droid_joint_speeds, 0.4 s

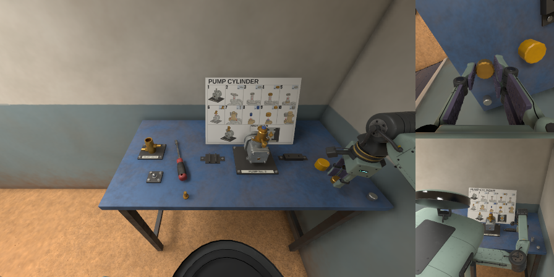R joints 89 94 -79 104 -89 95 -71, 643 -317 72, 12 -8 -99, 99 -7 12, 28. Torso joints 599. Base. Camera 235 24 533, 70 21 -69, 29 -96 0

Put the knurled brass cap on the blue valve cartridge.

[-0.11, 0.22, 0.31, 0.45, 0.02, -0.08, -0.97, 0.84, -0.004, 0.000, 0.000, 0.000]
